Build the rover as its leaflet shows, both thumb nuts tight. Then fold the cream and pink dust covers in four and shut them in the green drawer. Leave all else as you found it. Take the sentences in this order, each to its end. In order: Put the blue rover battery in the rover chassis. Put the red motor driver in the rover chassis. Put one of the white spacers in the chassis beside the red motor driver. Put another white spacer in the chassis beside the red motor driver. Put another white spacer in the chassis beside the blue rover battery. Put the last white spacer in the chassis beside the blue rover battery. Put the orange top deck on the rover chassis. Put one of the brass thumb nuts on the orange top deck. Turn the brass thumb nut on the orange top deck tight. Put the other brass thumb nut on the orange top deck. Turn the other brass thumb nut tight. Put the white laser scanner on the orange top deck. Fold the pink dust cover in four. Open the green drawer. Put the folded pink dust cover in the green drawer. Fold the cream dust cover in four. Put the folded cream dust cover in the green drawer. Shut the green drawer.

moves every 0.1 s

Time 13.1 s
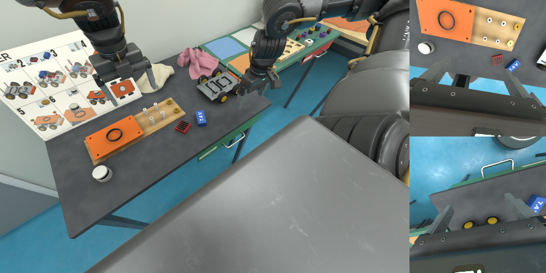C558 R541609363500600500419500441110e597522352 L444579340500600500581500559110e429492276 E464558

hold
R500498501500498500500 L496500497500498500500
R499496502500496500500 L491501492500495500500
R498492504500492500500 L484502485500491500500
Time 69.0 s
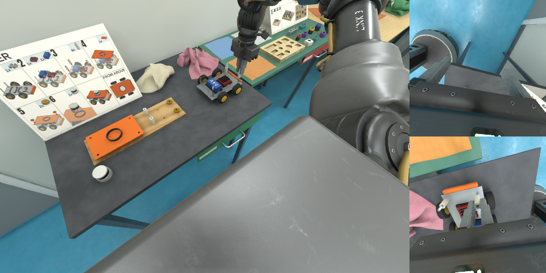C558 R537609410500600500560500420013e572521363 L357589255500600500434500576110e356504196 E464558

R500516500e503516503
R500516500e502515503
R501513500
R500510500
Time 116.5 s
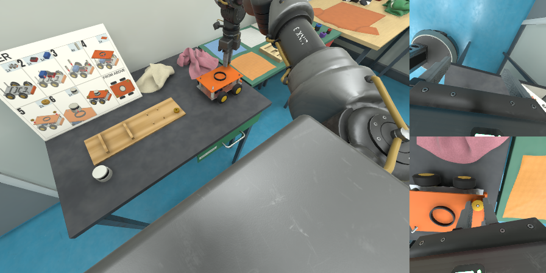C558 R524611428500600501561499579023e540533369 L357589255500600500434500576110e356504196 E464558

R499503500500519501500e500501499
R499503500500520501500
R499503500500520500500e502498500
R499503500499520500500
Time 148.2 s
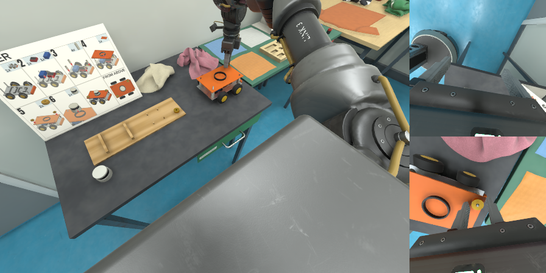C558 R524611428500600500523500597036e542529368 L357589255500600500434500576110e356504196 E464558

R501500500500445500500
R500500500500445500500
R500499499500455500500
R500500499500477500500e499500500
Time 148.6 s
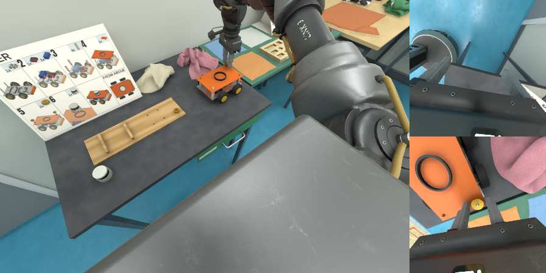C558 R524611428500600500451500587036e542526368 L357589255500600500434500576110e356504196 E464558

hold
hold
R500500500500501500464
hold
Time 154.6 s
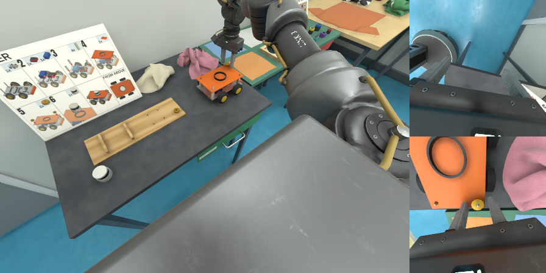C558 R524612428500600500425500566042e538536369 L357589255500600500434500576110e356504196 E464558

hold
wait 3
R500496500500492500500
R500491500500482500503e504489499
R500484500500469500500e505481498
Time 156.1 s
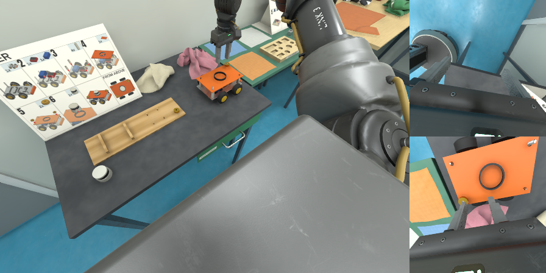C558 R516601419500600500427501431045e546518366 L357589255500600500434500576110e355504196 E464558

R480498479500450500500e504489497
R481498480499450500500e503495498
R481499480499451500500
R481500480499451500500
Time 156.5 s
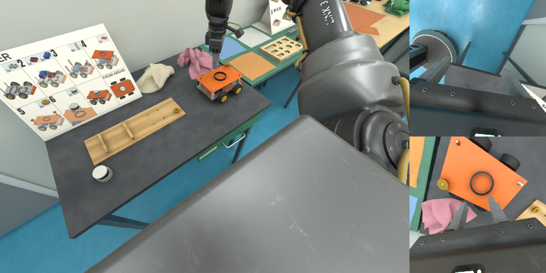C558 R508601411500600500491500400045e547515365 L357589255500600500434500576110e355504196 E464558

R481500480500451500500e499496499
R481501480500450500500
R481502480500450500500
R481502480499451500500e495499499
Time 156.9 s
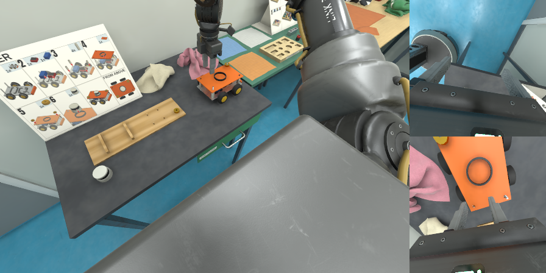C558 R500601403500600501558500418045e545513364 L357589255500600500434500576110e355504196 E464558

R481502480499450500500e494499499
R481503480499450500500e493501500
R481502480500451500500
R481503480500451501500
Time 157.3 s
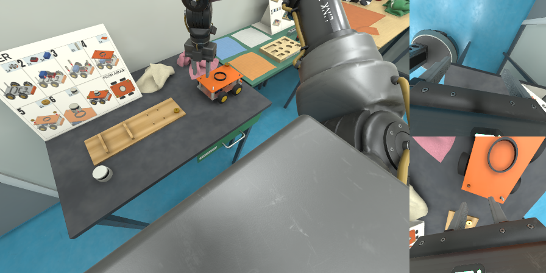C558 R492602394501600500597499476045e542513364 L357589255500600500434500576110e356504196 E464558

R481503481500451501500e491502500
R481505481500450500500
R481509481500450500500e487504500
R481511481499451500500e486504500
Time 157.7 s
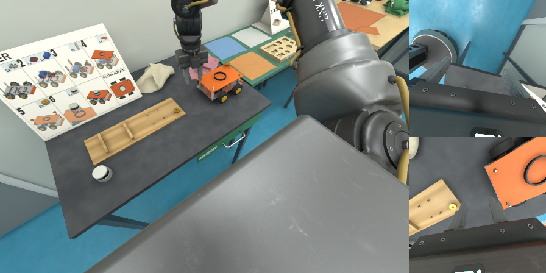C558 R485604387500600501593500538045e538513364 L357589255500600500434500576110e356504196 E464558

R481512481499450500500e484505500
R481512481500450500500e484506500
R481512481500450500500e484508500
R482512482500450500500
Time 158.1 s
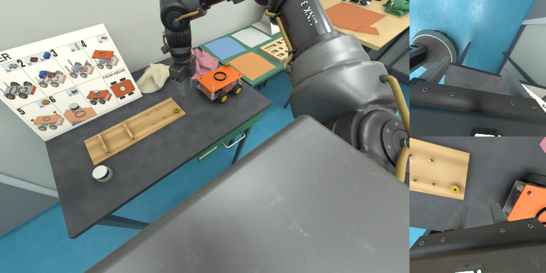C558 R476610378500600500537500593045e531516364 L357589255500600500434500576110e356504196 E464558

R481512482500450500500
R482513483500451500500e483506498
R483513484499451500500e484509499
R486516487499451500500
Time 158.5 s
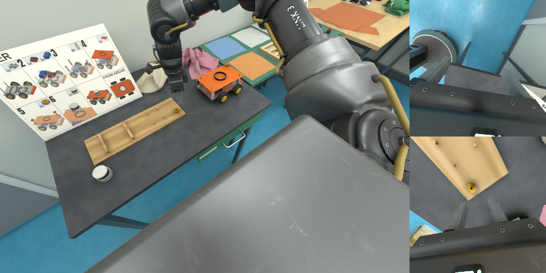C558 R469615371501600500467500594045e523518363 L357589255500600500434500576110e356504196 E464558

R489517491500454501500e488512500
R494516494500463501500e493512501
R496511497500474500500e496509501
R498506499500487500500e497503500
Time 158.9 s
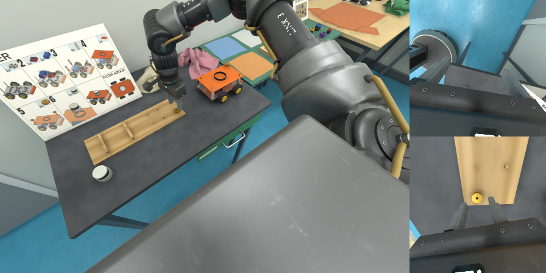C558 R465621368500600500423500564045e519522363 L357589255500600500434500576110e356504196 E464558

hold
hold
R501499500500500500500
hold
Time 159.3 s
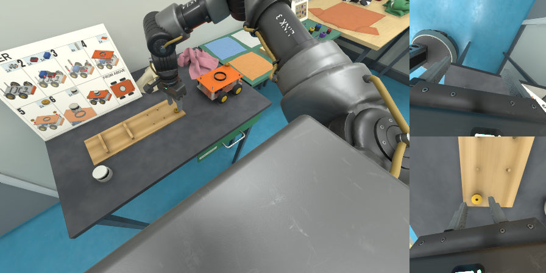C558 R465622368500600500421500561045e519522363 L357589255500600500434500576110e356504196 E464558

hold
hold
R500503500
R500507500
R500511499
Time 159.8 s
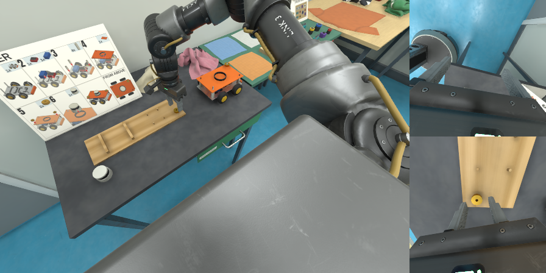C558 R465623368500600500421500561045e519523363 L357589255500600500434500576110e356504196 E464558

R500513499
R500512500
R500508500
R500504500
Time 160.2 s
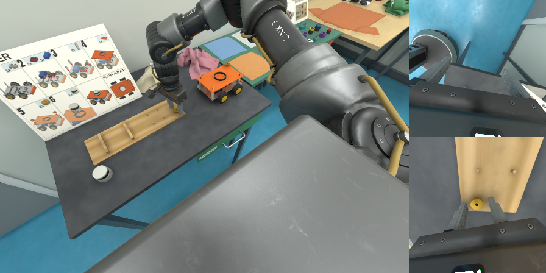C558 R465627368500600500421500561045e518526363 L357589255500600500434500576110e356504196 E464558

hold
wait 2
R501500500500500500460
R501500500500500500460
R500500500500500500460
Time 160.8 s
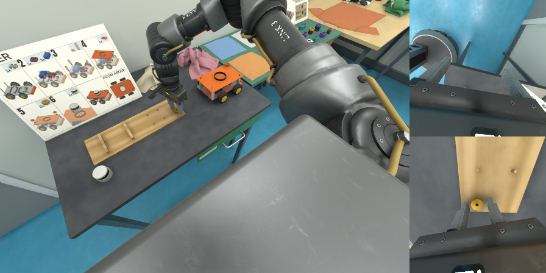C558 R465628368500600500421500561031e518526363 L357589255500600500434500576110e356504196 E464558

R500500500500500500462
hold
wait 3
R500495500
R500489500
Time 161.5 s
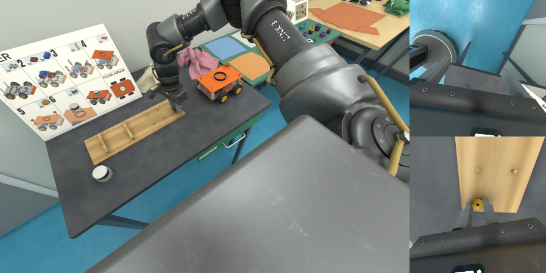C558 R465627368500600500421500561023e518526363 L357589255500600500434500576110e356504196 E464558

R502480501
R505473502
R511468506
R518466510
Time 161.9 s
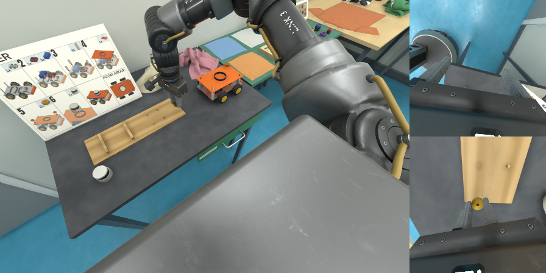C558 R467617370500600500421500561023e522519363 L357589255500600500434500576110e356504196 E464558

R524465513
R528466514
R530468514
R532472514
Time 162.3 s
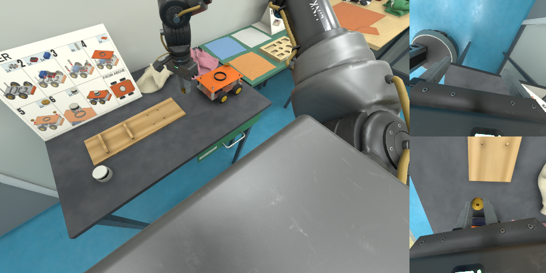C558 R478603375500600500421500561023e534510362 L357589255500600500434500576110e356504196 E464558

R537480514
R541487513
R543492513e537493497
R539495512
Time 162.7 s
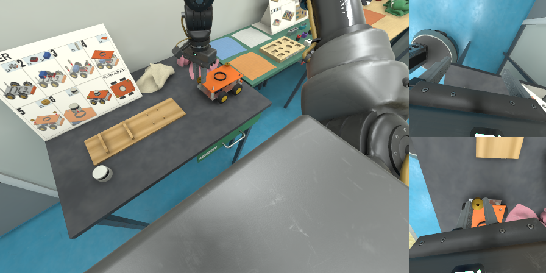C558 R494597381500600500421500561023e550507362 L357589255500600500434500576110e355504196 E464558

R532501512
R523507511
R515509508
R509507506
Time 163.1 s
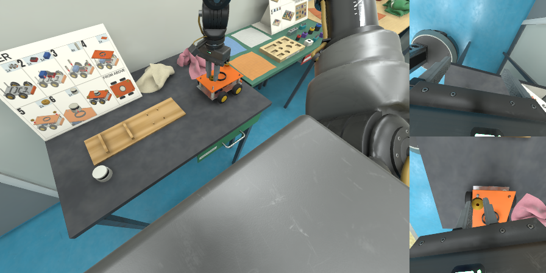C558 R505599385500600500421500561023e558508362 L357589255500600500434500576110e356504196 E464558

R504503503
hold
hold
hold
hold
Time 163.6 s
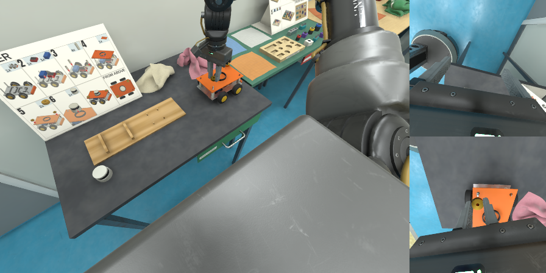C558 R506600386500600500421500561023e559509362 L357589255500600500434500576110e356504196 E464558

R500502500
R500505500
R500509500
R500511500e500510504
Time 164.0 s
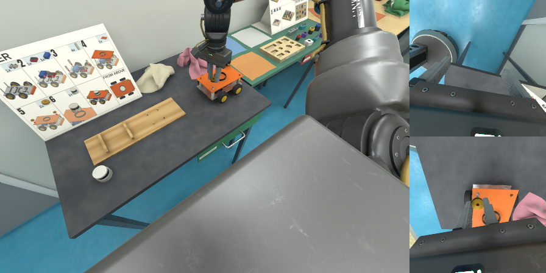C558 R506601386500600500421500561023e558510362 L357589255500600500434500576110e356504196 E464558

R500512500e501513505
R500511500e501512504
R500509500e501509503
R500507499
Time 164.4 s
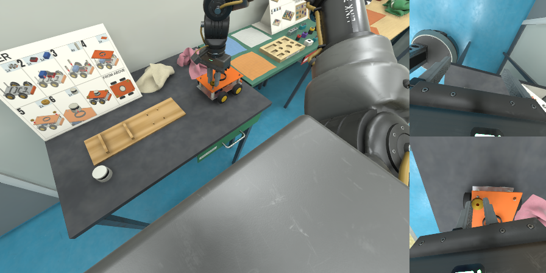C558 R506606386500600500421500561023e559514364 L357589255500600500434500576110e356504196 E464558

R500505499
R500505500
R500504500
R500503500
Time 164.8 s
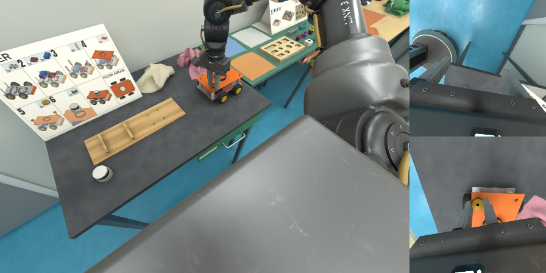C558 R506608386500600500421500561023e558516364 L357589255500600500434500576110e356504196 E464558

hold
hold
hold
R500501500
R500502500
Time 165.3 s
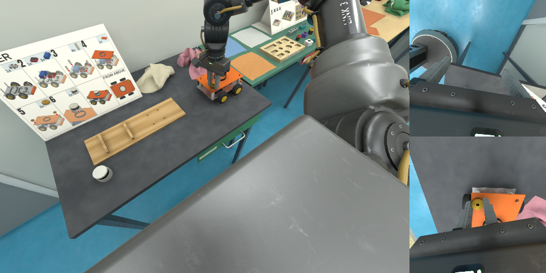C558 R506609386500600500421500561023e558516365 L357589255500600500434500576110e355504196 E464558

R500504500
R500504500
R501504500
hold
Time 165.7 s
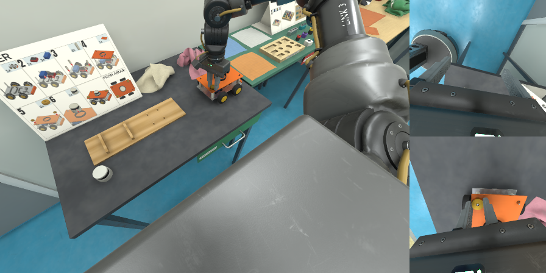C558 R506611386500600500421500561023e558517365 L357589255500600500434500576110e356504196 E464558

R501502500
hold
hold
R500502500500523500500
R500502500500545500500
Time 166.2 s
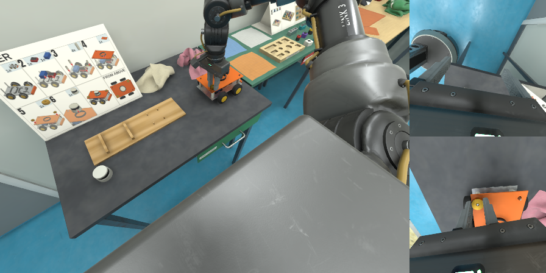C558 R506611386500600500435500576023e558518365 L357589255500600500434500576110e356504196 E464558

R500502500500556500500
R500502500500558500500e502506501
R500502500500558500500
R500502500500558500500
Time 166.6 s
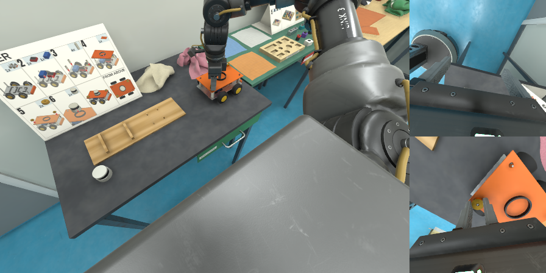C558 R506610386500600500509500600023e559520366 L357589255500600500434500576110e356504196 E464558

R501502501500558500500
R501502501500558500500
R500502501500558500500e500499500
R500502501500559500500
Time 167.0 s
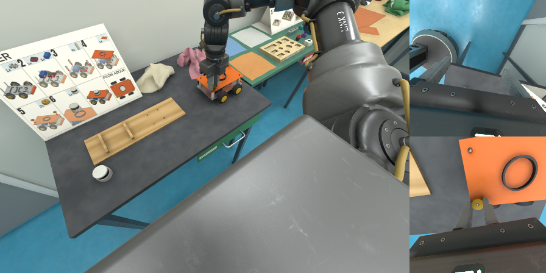C558 R506610386500600500580500561023e560523366 L357589255500600500434500576110e356504196 E464558

R500502501501558500500e500500500
R501502501500557500500
R501502501500558500500e498499500
R501502501500558500500e497498500
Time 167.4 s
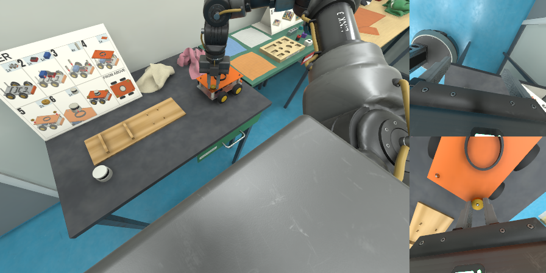C558 R506610386500600500599500484023e560523366 L357589255500600500434500576110e356504196 E464558

R501502501500558500500
R501502501500559500500e499504501
R501501501500558499500e499496499
R501501501500558499500
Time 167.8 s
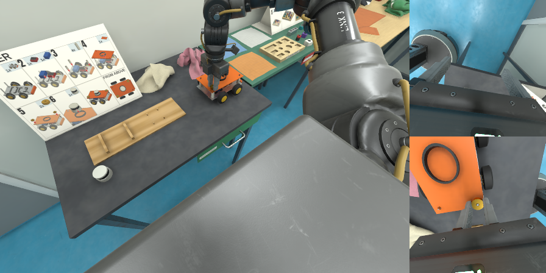C558 R506610386500600500555500417023e560522366 L357589255500600500434500576110e356504196 E464558

R501501501500558500500
R501501501500558500500e500499500
R501501501500558500500e499494499
R501501501500558500500
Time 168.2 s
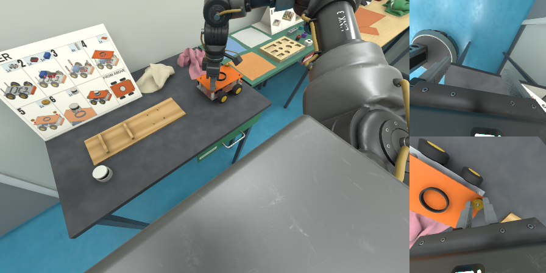C558 R505611386500600500476500403023e560522366 L357589255500600500434500576110e356504196 E464558

R501501501500558499500e500504501
R501501500500557500500e498499500
R501501500500558500500
R501501500500554500500e500501500
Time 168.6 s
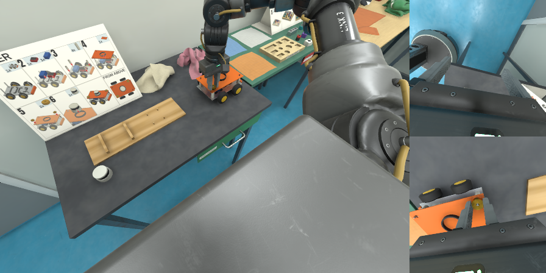C558 R506611386500600500413500451023e560523366 L357589255500600500434500576110e356504196 E464558

R501501500500534500500
R501501500500513500500
hold
hold
R501501500500500500513
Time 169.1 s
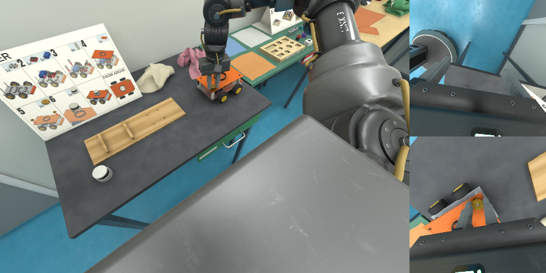C558 R506610386500600500405500470023e560523366 L357589255500600500434500576110e356504196 E464558

hold
hold
hold
R500500500500498500500
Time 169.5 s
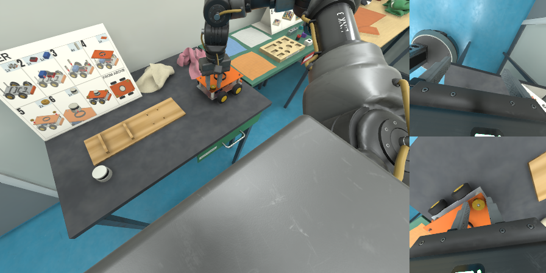C558 R506611386500600500405500470036e560523366 L357589255500600500434500576110e356504196 E464558

R499500500500492500500
R499500500500483500500
R499499500500467500500
R500499500500453500500
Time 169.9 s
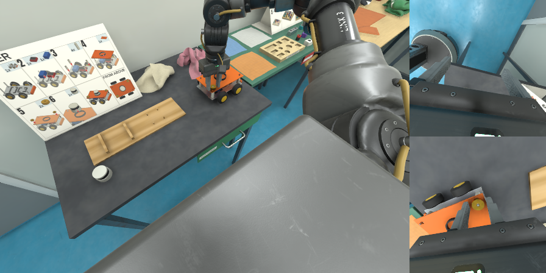C558 R506611386500600500415500447036e560522366 L357589255500600500434500576110e356504196 E464558

R500500499500445500500e496493499
R500500499500444500500
R500500500500444500500
R501500500500444500500e497492498
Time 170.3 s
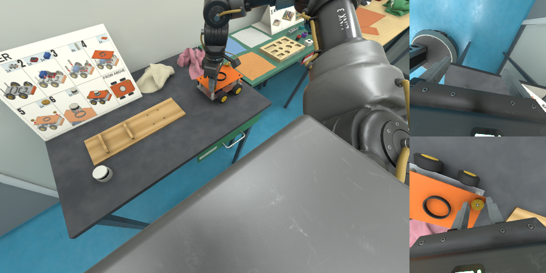C558 R506611386500600500478500403036e559520366 L357589255500600500434500576110e356504196 E464558

R501500500500443500500
R500499500500444500500
R500500500500444500500e500500500
R500500500500445500500
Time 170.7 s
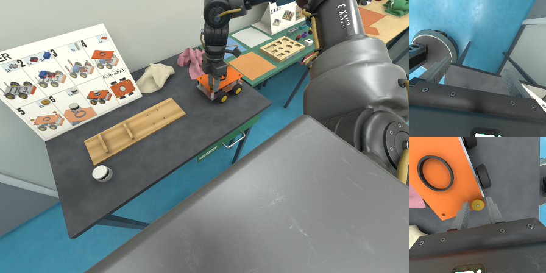C558 R506611386500600500555500417036e558518365 L357589255500600500434500576110e356504196 E464558

R500500500500444500500
R500500500500444500500e499503501
R500500500500444500500
R500500500500444500500
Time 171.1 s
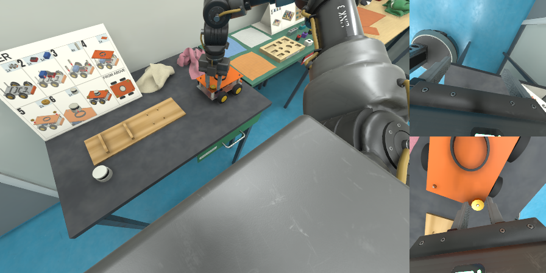C558 R506611386500600500598500481036e558518365 L357589255500600500434500576110e356504196 E464558

R500500500500443500500e501500500
R500500500500444500500
R500500500500444500500
R500499500500444501500e500500500
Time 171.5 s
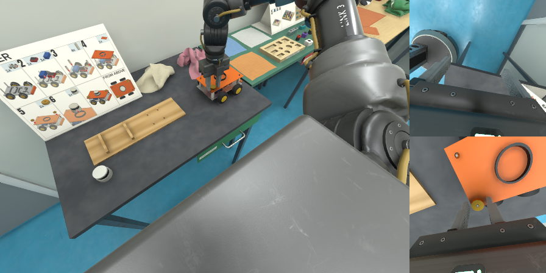C558 R505611386500600500581500558036e558518365 L357589255500600500434500576110e356504196 E464558

R501500500500445500500
R501500500500444500500
R500500500500444500500e501501500
R500500499500444500500
